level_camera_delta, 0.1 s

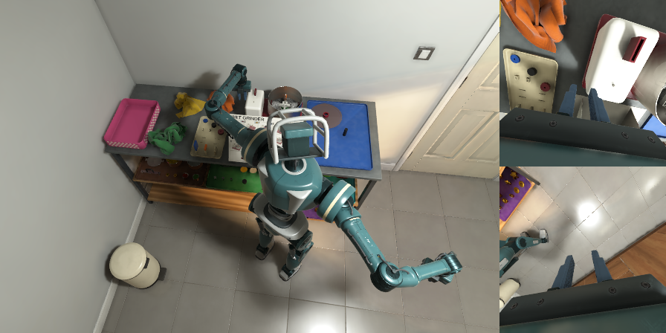R 717 1429 295, 0 100 0, 80 0 -59, 33. L -101 1361 1329, 0 100 0, 99 0 -13, 24. Base. Camera 1578, -4 85 52, 100 4 0

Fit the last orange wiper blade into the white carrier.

R500500500 L446511486500500500500 B500500500
